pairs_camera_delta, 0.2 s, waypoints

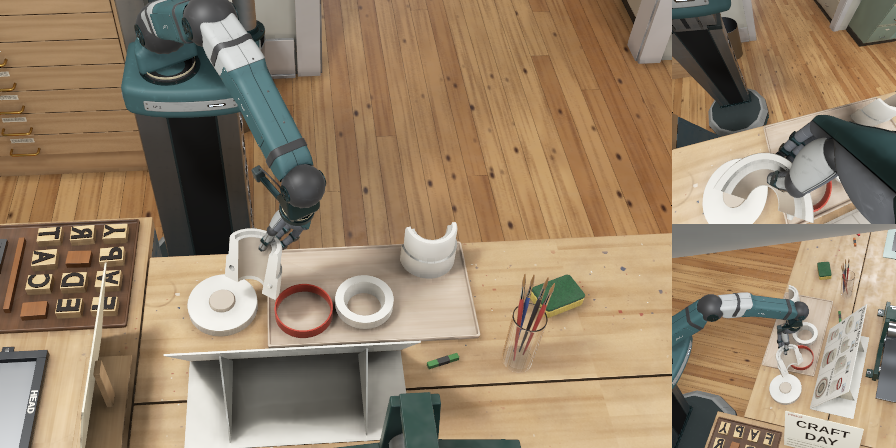R -130 39 1612, -61 63 48, 53 -13 84, 16, tips 15 31 124, 21 60 125, 4 62 126. Camera 1409, 0 -66 -75

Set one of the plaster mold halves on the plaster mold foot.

position x=-39 y=-5 z=+11 rotation rx=+7.9 ry=-6.9 rz=-11.5 grip=-15 thumb thumb_x=+3 thumb_y=+27 thumb_z=-10 index index_x=-1 index_y=-17 index_z=-6 middle middle_x=+1 middle_y=-10 middle_z=-4
